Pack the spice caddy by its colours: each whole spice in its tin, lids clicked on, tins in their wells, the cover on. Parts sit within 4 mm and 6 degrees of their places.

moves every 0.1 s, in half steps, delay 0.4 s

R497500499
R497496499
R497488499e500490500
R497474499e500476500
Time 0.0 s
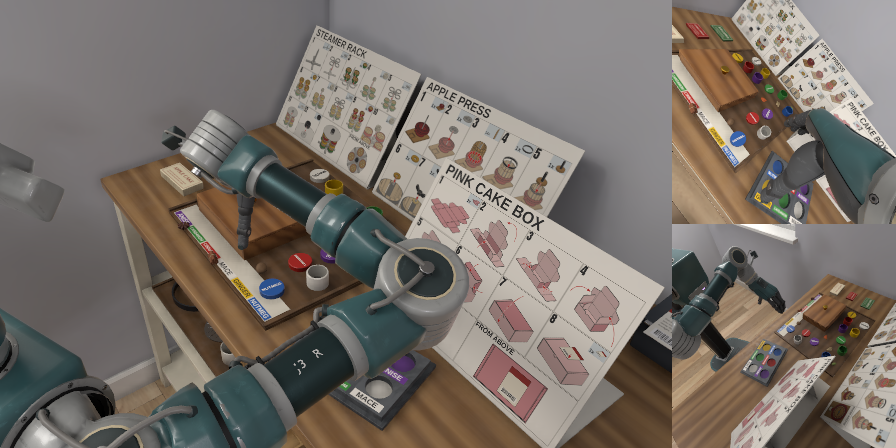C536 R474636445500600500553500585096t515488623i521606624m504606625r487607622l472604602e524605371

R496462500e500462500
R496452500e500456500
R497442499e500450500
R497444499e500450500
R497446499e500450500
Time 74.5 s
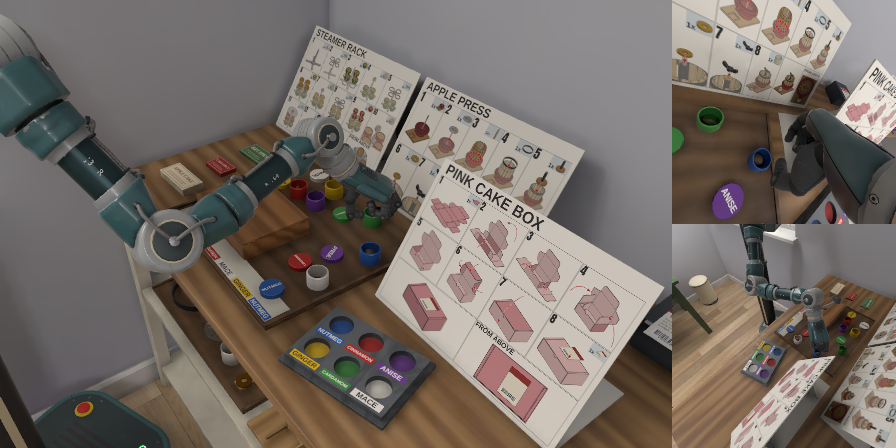C536 R521667490500600500600500505015t517525607i517568607m506544574r490540566l479540559e437635431

Rt501489513i500516515m499502521
Rt500475517i501529516m498523542
Rt498469511i504530508m499555543
Rt499476503i505516502m501552526
Rt498488499i505504500m502536507
Rt499494499i503503500m501516500
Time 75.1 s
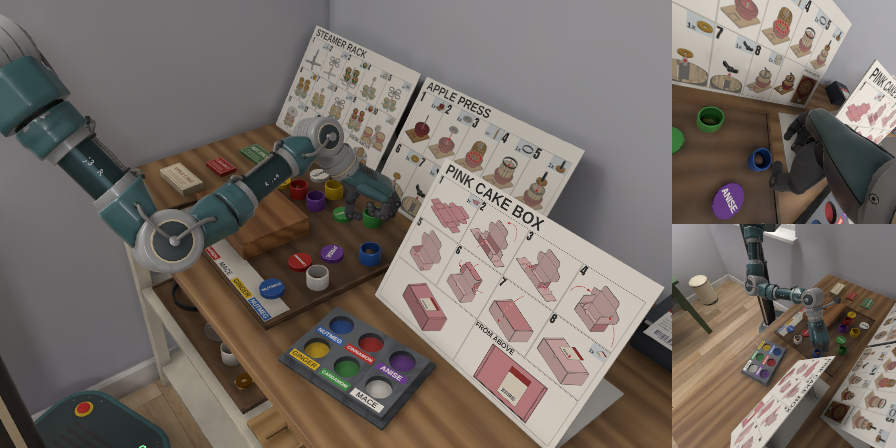C536 R521667490500600500600500505039t518513620i517587623m505547599r490540566l479539559e437635431

Ri502503499
hold
R496498498t500503501i500494501m500496500
R486500497500504500500t500508501i500488501m500490500
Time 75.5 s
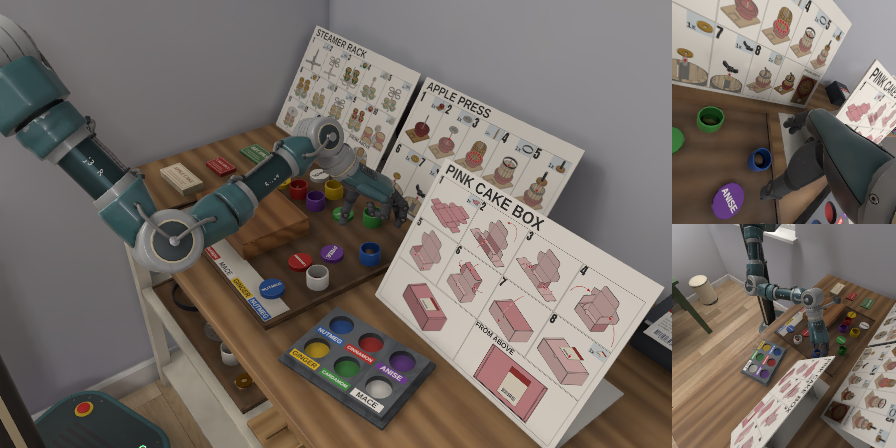C536 R521667490500600500600500505096t515489623i523603625m506603625r490540566l479539559e437635431

R470504497500508500500t500511501i500485501m500487500
R440510496500514500500t500512500i500488500m500488500
R416514494500522498500t499512500i500495500m500489500
R398520490498526498500t499506500i500495500m500495500
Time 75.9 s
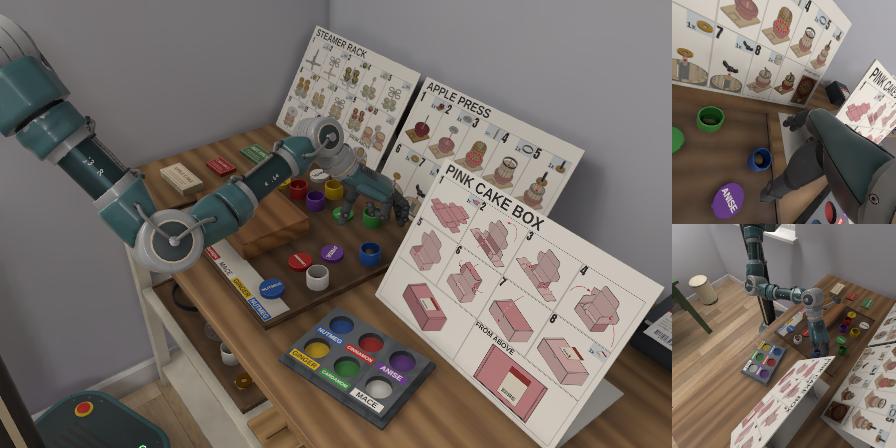C536 R521667490500600500600500505096t515489623i523601625m506603625r490540566l479539559e436635431

R393522490498530500500t500503500i500499500m501500500
R392522492500530500500t500506500i500496500m500498500r500500499l500500499
R402518493500526500500t500502500i500499500r500500501l500500501
R426514493500518500500t500503500i500498500m500498500r499500500l500500501
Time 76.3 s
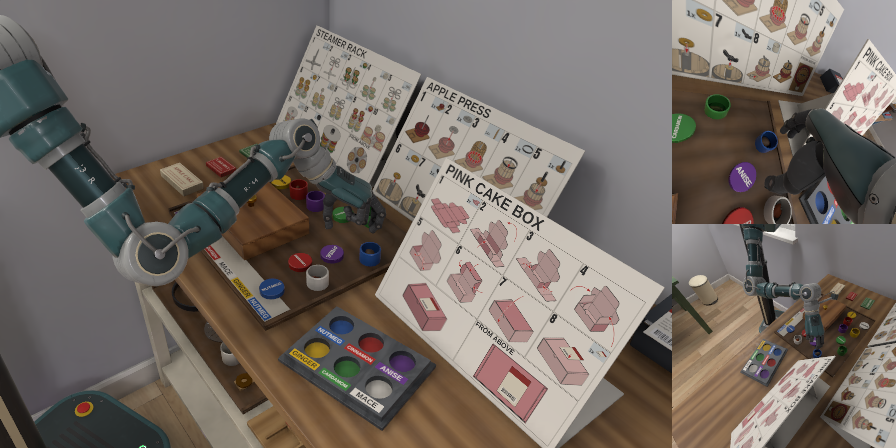C536 R508669489501600500600499493068t515505624i523588625m506587625r490540566l479539559e430639430

R454510496500512500500t501500500i500501500m500499500r500500501
R478504498t501500500e494504497
R490502499498502502500t500499500e504500498
Re506498499
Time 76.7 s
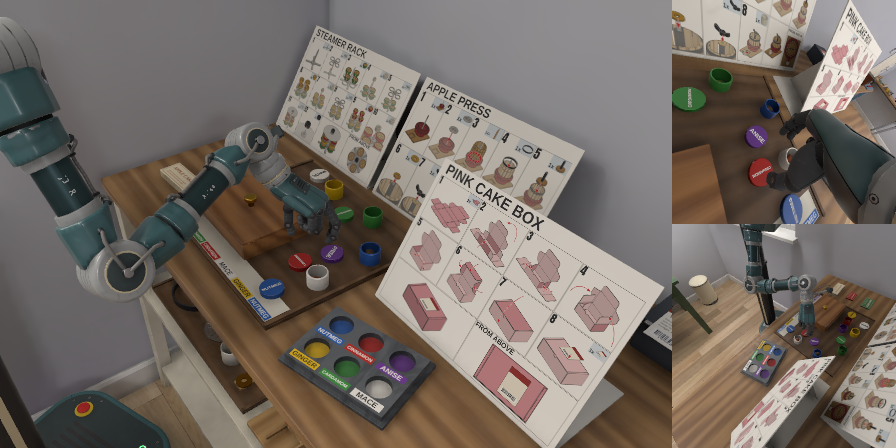C536 R487674487501600500596499474061t515509624i523584625m506585625r490540566l479539560e414647428

hold
hold
R498514500
R498534500
